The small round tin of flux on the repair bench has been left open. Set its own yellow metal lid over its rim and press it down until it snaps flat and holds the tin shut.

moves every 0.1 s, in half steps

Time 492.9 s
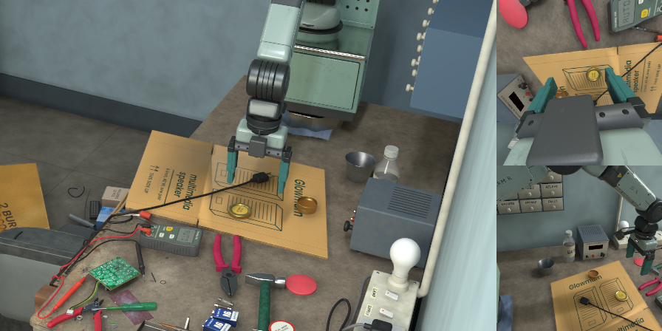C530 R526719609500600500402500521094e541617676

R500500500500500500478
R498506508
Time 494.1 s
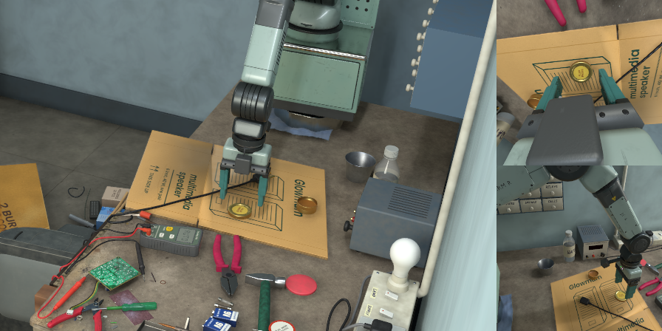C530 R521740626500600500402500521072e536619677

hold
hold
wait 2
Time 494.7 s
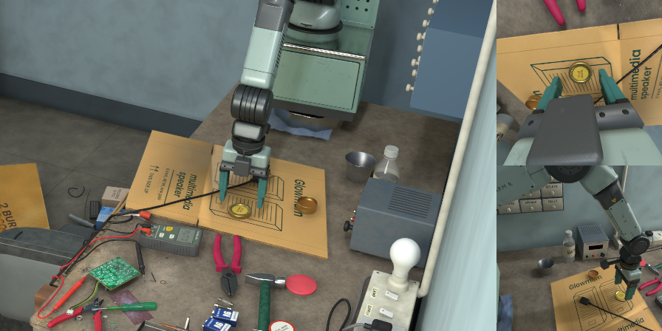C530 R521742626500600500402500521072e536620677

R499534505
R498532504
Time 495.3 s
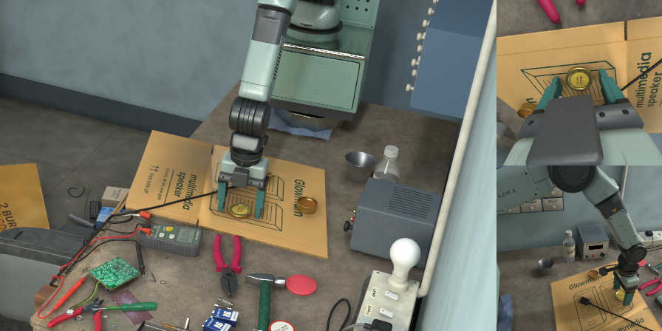C530 R520748627500600500402500521072e535625675

R500500500
R500500500500500500472
hold
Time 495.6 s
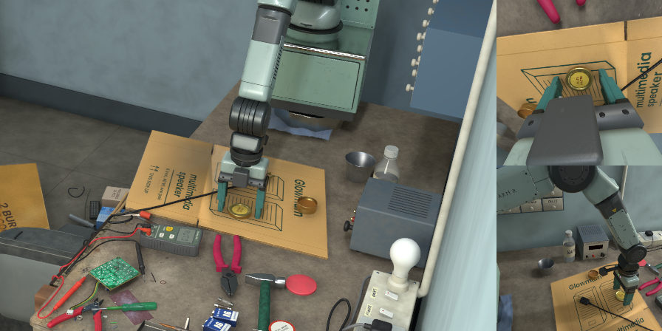C530 R520748627500600500402500521072e535625675

hold
hold
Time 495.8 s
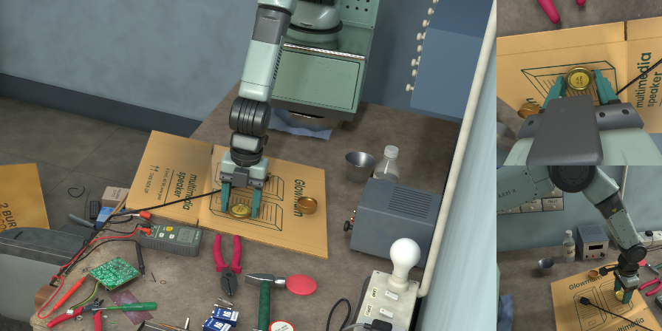C530 R520748627500600500402500521053e535625675

hold
hold
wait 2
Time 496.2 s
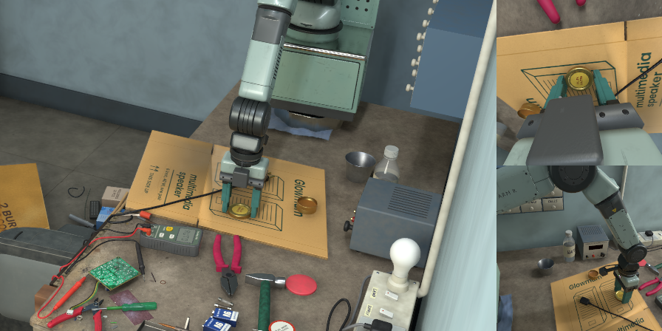C530 R520748627500600500402500521053e535625675

R503480501
R513460502
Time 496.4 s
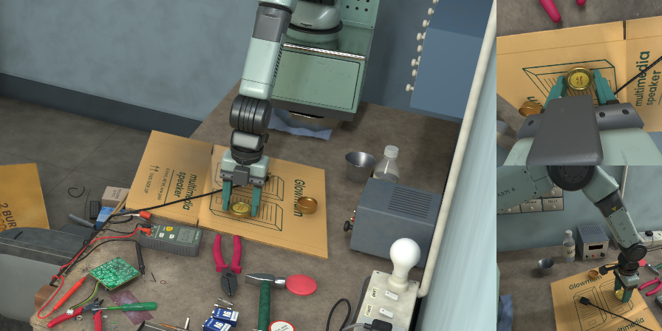C530 R521745627500600500402500521053e535624675

R535442505
R561440509
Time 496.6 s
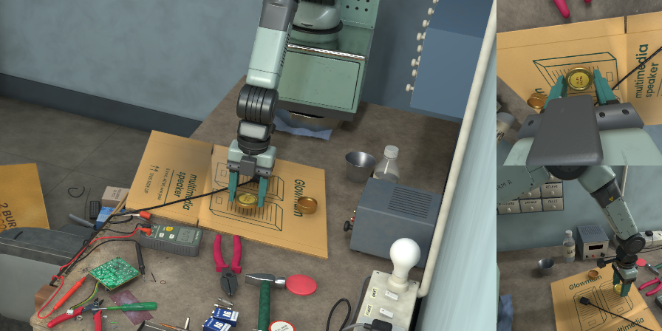C530 R525739628500600500402500521053e537619677

R586456513
R599480517
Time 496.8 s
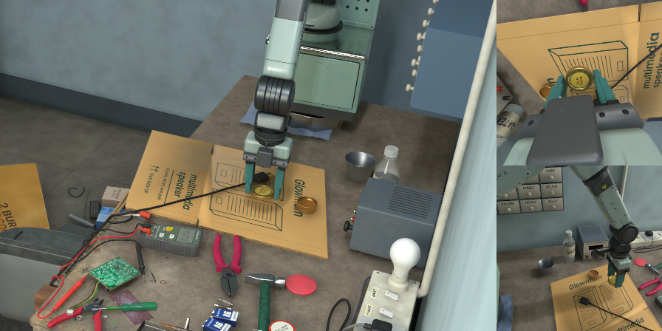C530 R535736629500600500402500521053e543613678

R604496517
R591500515
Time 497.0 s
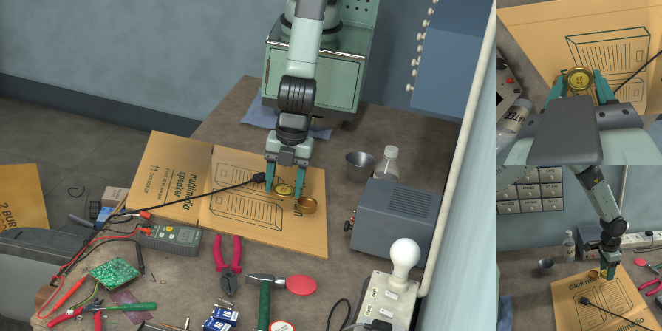C530 R545735631500600500402500521053e550611678

R576504512
R561506509
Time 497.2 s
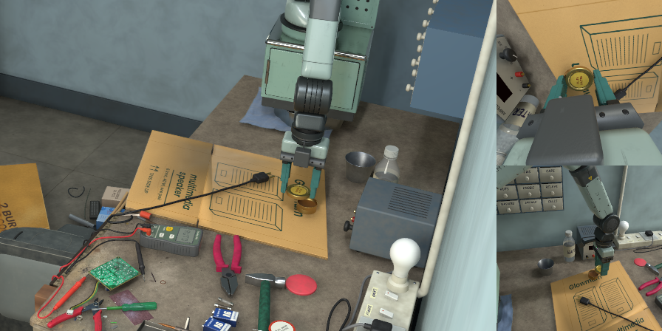C530 R553736632500600500402500521053e555610678

R541506507
R525506504
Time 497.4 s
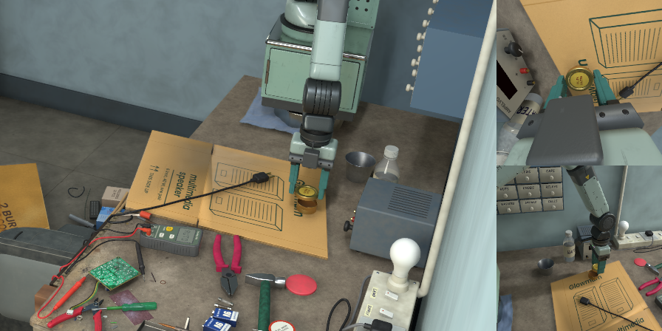C530 R556736632500600500402500521053e558610678

hold
R503502501
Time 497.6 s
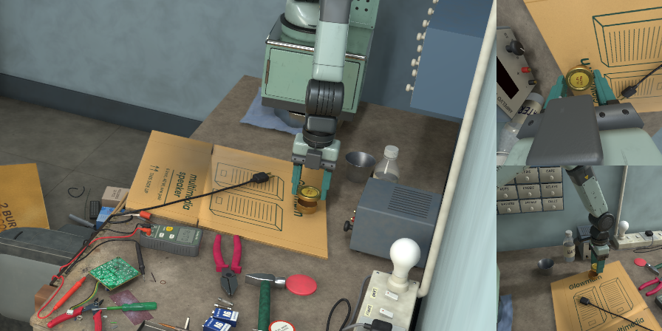C530 R557737632500600500402500521053e559610678

hold
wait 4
R498510504511500499500
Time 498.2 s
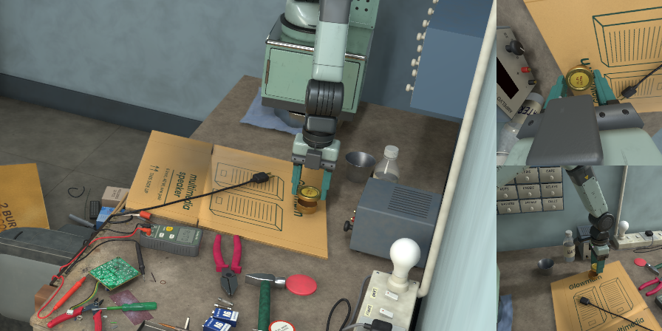C530 R557737632500600500402500521053e559610678

R498522508520500495500
R499528510525500495500
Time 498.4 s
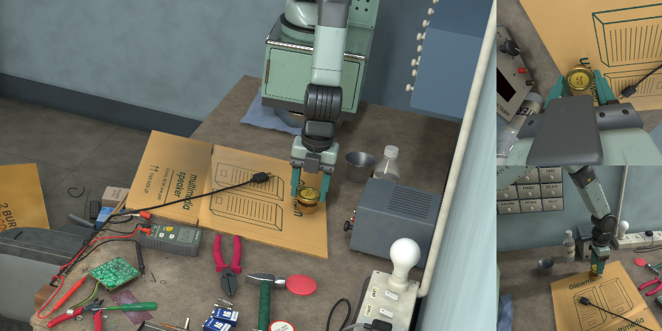C530 R557739633502600507402500521053e558614676

R501524506520500495500
R502518503
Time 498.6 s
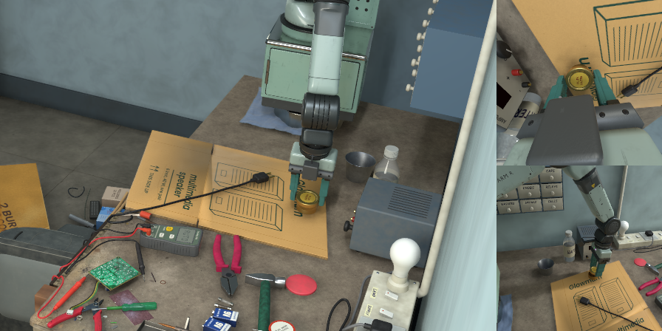C530 R557741634503599515402500521053e557618674

R500512504
R499506507500500500500
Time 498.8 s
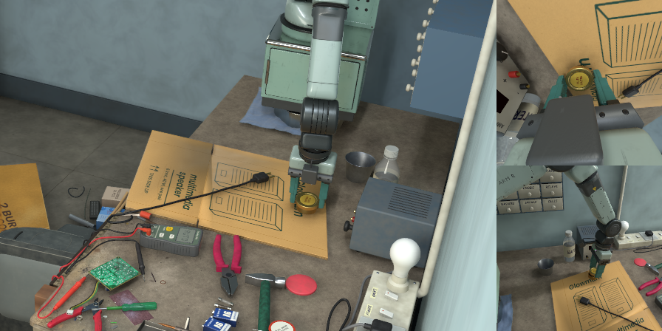C530 R557743634504599516402500521053e557619673

R500502509
R502500508498500501500
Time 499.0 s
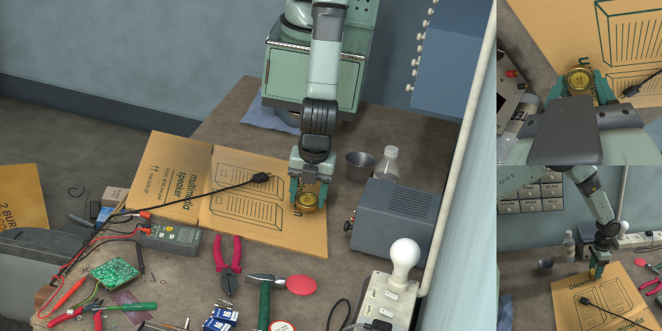C530 R557743635504599516402500521053e557619673

R502500508494500501500
R501500506488500502500
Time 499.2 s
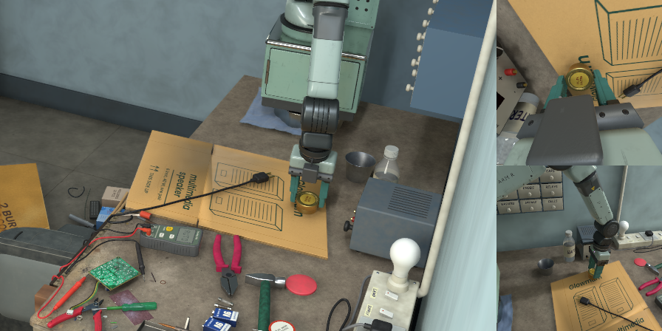C530 R558743636503599515402500521053e557618674

R500502504483500503500
R501504502481500504500
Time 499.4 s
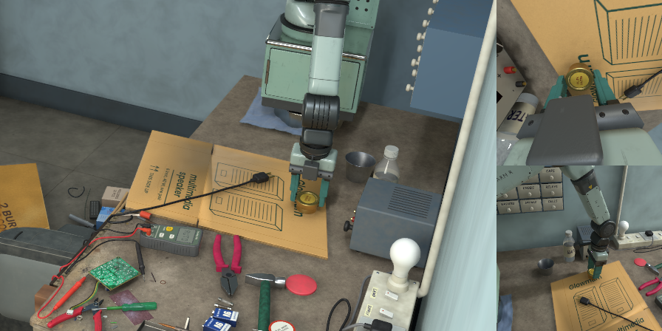C530 R558743637502600509402500521053e558616675

R500508500481500504500
R500510500488500502500
